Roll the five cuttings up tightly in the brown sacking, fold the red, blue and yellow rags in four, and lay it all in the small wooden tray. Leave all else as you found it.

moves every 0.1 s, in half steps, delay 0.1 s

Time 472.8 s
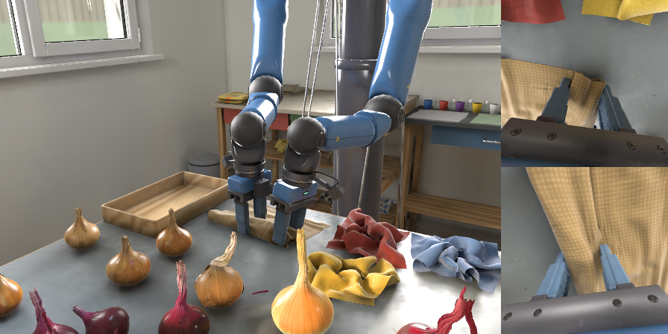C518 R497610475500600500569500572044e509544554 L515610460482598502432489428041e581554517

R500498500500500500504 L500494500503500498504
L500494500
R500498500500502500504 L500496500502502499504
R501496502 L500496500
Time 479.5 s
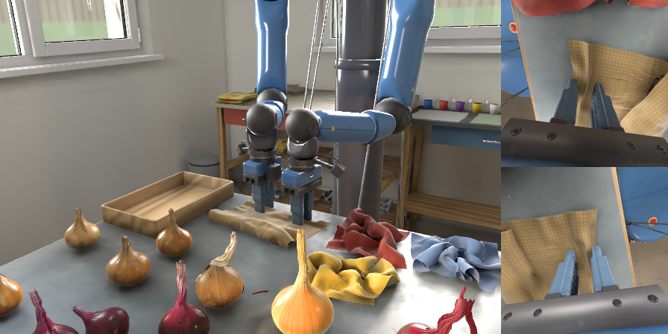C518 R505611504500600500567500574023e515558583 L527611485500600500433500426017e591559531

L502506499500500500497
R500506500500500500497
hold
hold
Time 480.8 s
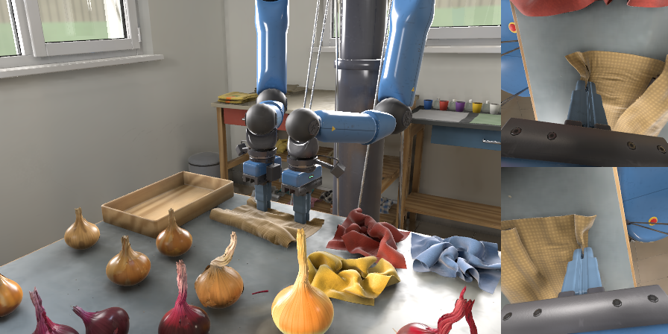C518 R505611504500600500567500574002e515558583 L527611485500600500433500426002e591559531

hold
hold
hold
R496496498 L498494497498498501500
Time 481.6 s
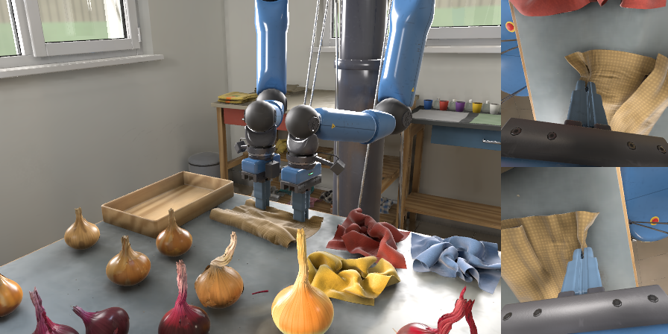C518 R504609503499600499567502574002e515558583 L526609483498600498433498426002e591559531

R489478490497500502500 L491478489498500504500
R487478487496500505500 L490478488496500505500
R489478486496500505500 L489476486495500503500
R487476484495500503500 L486476485495500503500
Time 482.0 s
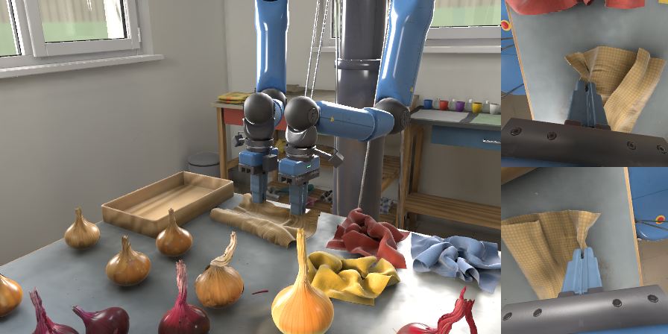C518 R501604501496600496567506574002e514557582 L524604481496600496433494426002e590559530

R485476484495500503500 L485476484495500503500
R485478484496500505500 L485478484496500505500
R485480484496500505500 L484480482496500505500
R485484484 L484484482
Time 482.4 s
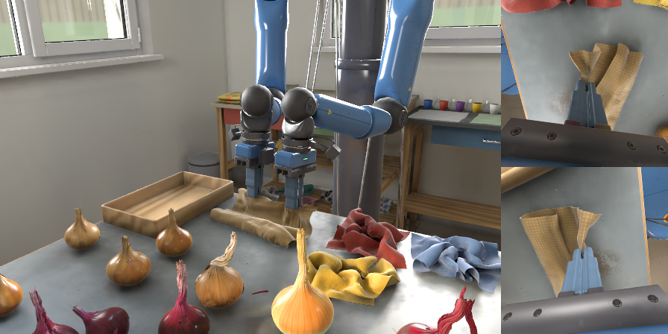C518 R498599497493599492567511574002e514557579 L521599477493599492433490426002e588558528

R485486484 L485486484
R484486482 L485488484
R485488484 L485488484502500499500
R485490484502500499500 L485490484
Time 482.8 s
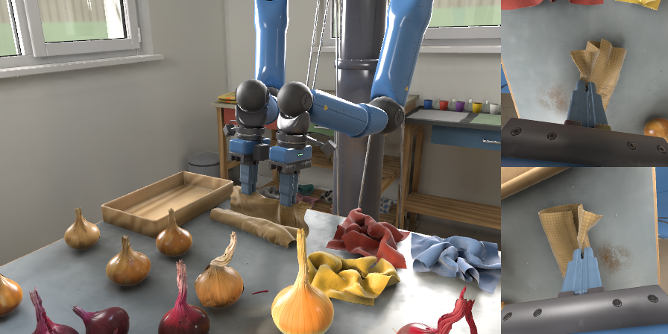C518 R495595493492599491566512574002e512555575 L517596473492599491433488426002e584557525

R485492484 L485492484
R485494484 L485494484
R485496484 L485496484
R485498484501502497500 L485498484501500497500
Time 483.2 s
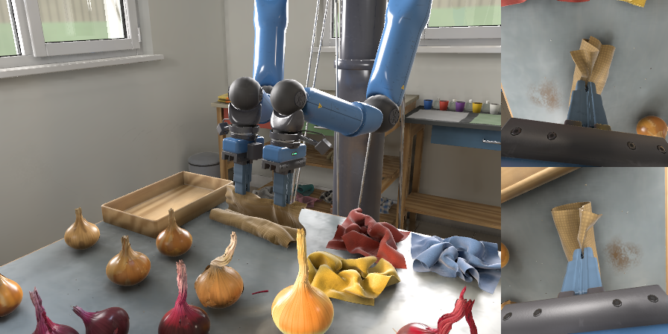C518 R491594490492599492566511574002e511553571 L514594470492599492433489426002e579555521

R485500484502502496500 L485500484502500496500
R485502484503500498500 L485502484503500498500
R485504484503500498500 L487504484503500498500
R486504485503500498500 L487504484503500498500
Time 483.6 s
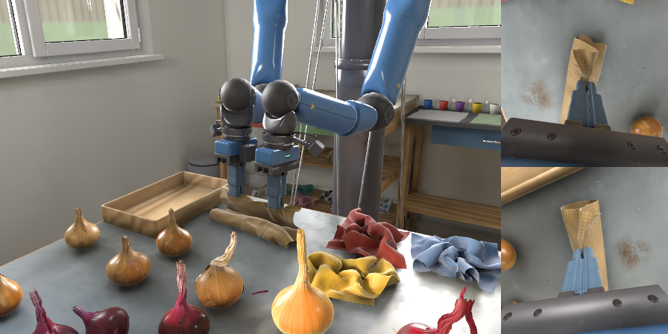C518 R488594486494600494567508574002e509551566 L510594466495600494433492426002e575553517

R489504486502500496500 L486504485503500498500
R490506488502500496500 L487506487502500496500
R488506489503500498500 L490508488502500496500
R489508490503500498500 L491506489
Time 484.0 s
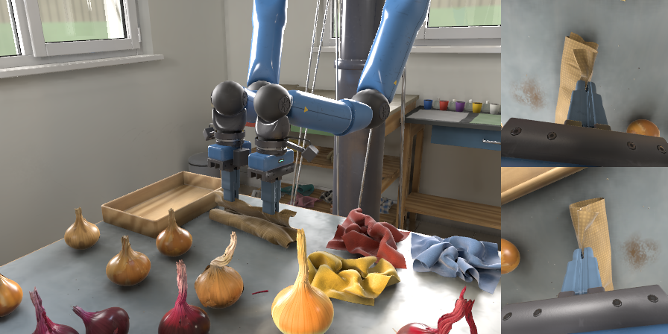C518 R485595483497600496567505574002e506548561 L507595463497600497433495426002e571550514

R491508489 L492506491502500499500
R492508491502500499500 L492508491502500499500
R492508491 L492510491502500499500
R492510491502500499500 L490512492502500499500
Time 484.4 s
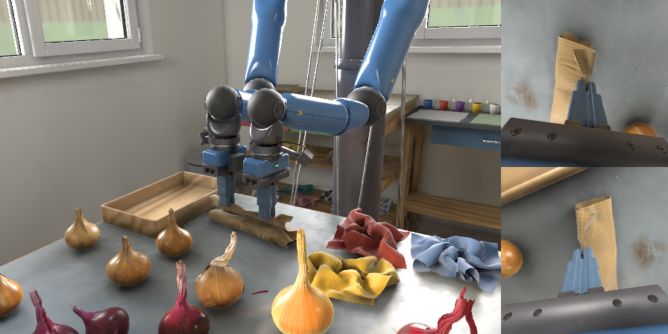C518 R483597480498600498567502574002e505546558 L505597460498600498433498426002e568548511

R493512493 L493512493502500499500
R494514494501500497500 L494512494502500499500
R496512493501500497500 L494512494502500499500
R498506497
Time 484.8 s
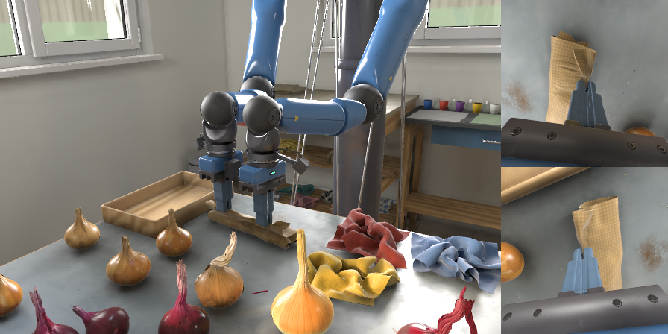C518 R481600479500600499567501574002e503545556 L503600459499600500433499426002e566546509

hold
hold
hold
L500500500
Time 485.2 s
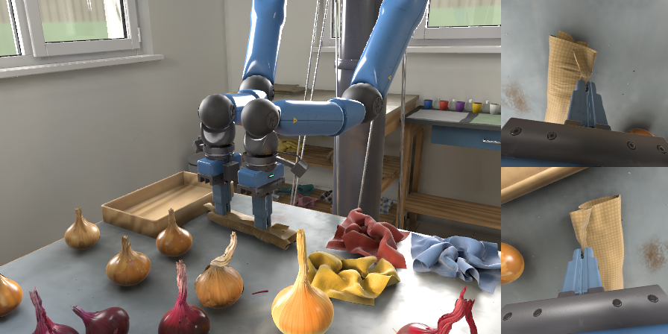C518 R481601478500600500567500574002e503544555 L503601458500600500433500426002e565546508

R499504498 L499504498
R498510497 L497508495
R495512496 L494512494
R495510496 L495512496
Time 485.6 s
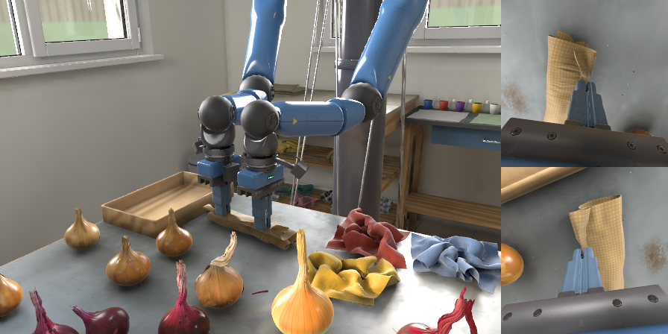C518 R481602478500600500567500574002e503544555 L503602458500600500433500426002e565545508

R498510497 L495510496
R499510498 L498510497
R499508498 L499508498
R499508498 L500508500
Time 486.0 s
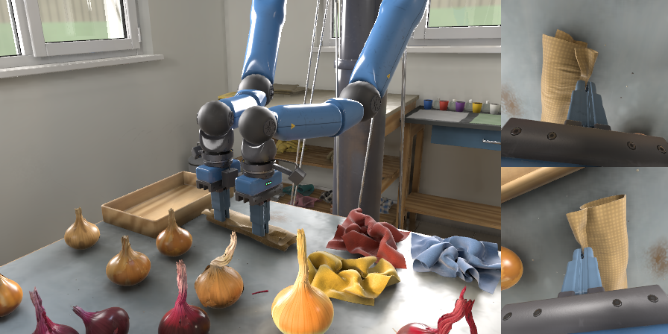C518 R480605477500600500567500574002e502543554 L502605457500600500433500426002e564545507

R500508500 L500508500
R501508502 L500508500
R501508502 L500506500
R500506500 L500506500
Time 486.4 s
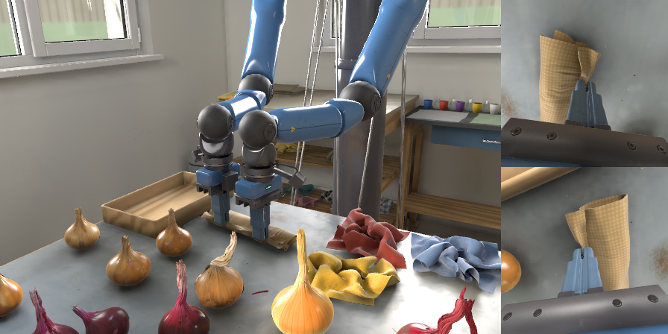C518 R480606477500600500567500574002e502543554 L502607457500600500433500426002e564544507

R500506500 L500506500
R500506500 L500506500
L500504500
R500504500 L501504502
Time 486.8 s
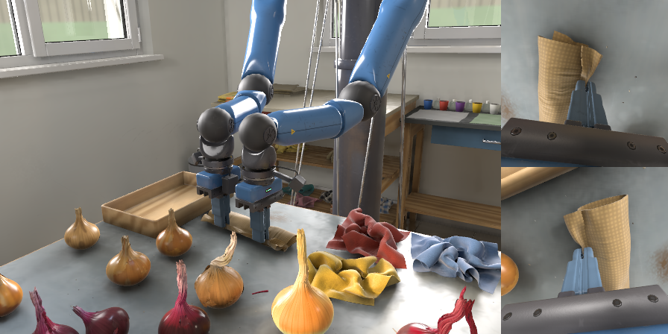C518 R480608477500600500567500574002e502543553 L502608456500600500433500426002e563544507

L501504502
hold
hold
hold
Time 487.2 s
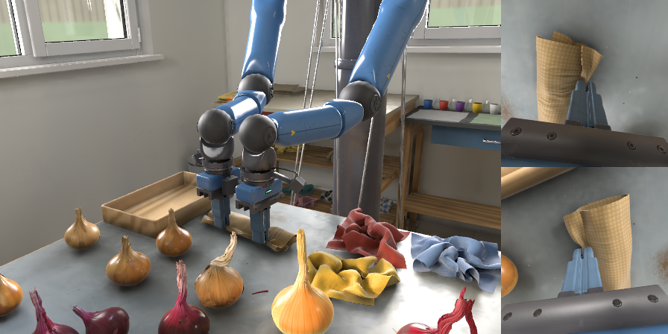C518 R480609477500600500567500574002e502543553 L502608457500600500433500426002e564544507

R501502502 L501504502
R502504503 L504506502
R502504503 L505506504
R502504503 L502504503
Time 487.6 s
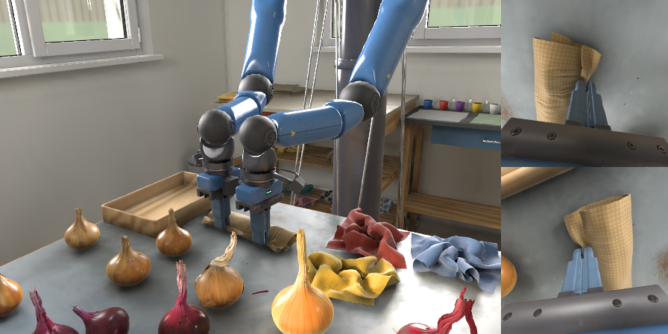C518 R480609477500600500567500574002e502543554 L502609457500600500433500426002e564545507

L501502502
R500502500500500500510 L501502502500500500510
R500502500500500500505 L500502500500500500505
R499502498500500500507 L499502498500500500507
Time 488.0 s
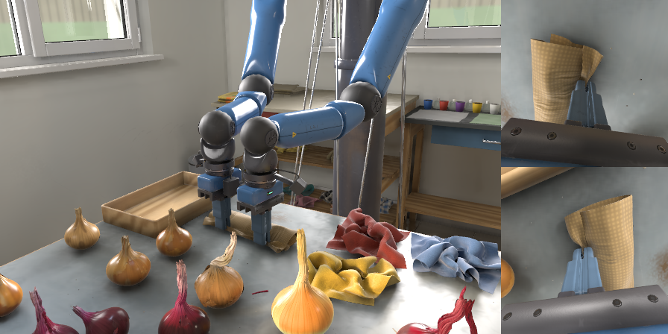C518 R480610477500600500567500574002e503543554 L502610457500600500433500426002e564545508

R498500497 L498500497
R497500495500500500512 L495498496500500500504
R495500496 L494498494
R495498496500500500504 L494498494500500500504
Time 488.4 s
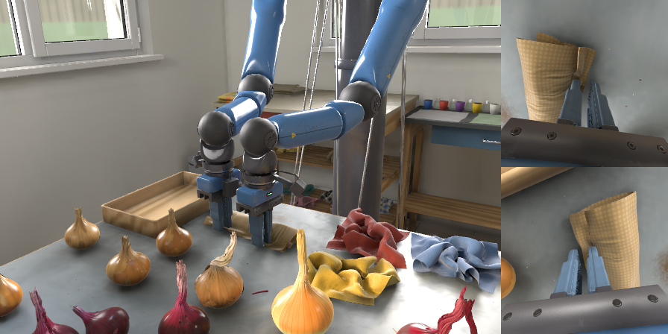C518 R480610477500600500567500574014e502543553 L502610457500600500433500426014e564544507

R494496494 L496496493
R493494493500500500504 L496494493500500500504
R493490493 L494490494
R496488493 L494488494
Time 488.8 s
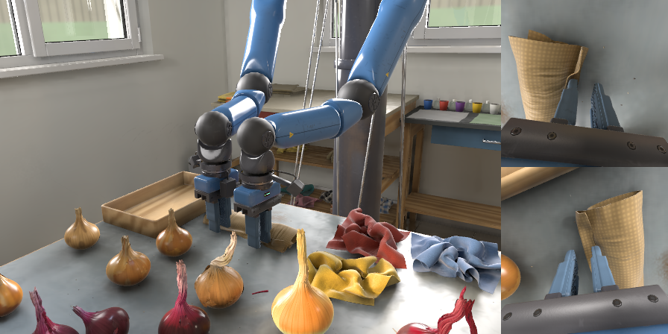C518 R478609475500600500567500574022e501541551 L500609455500600500433500426022e562543505

R498486497 L495486496
R499484498500500500504 L498482497500500500504
R497478499 L499478498
R497474499 L499474498
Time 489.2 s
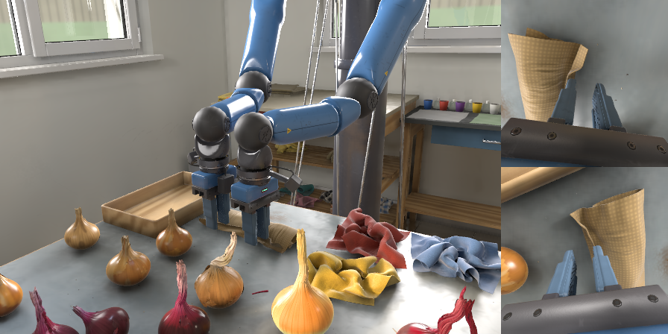C518 R478606474500600500567500574026e501541551 L500606454500600500433500426026e561542505

R499470498 L500472500
R500470500 L500470500
R500482500 L500482500
L500494500500500500503
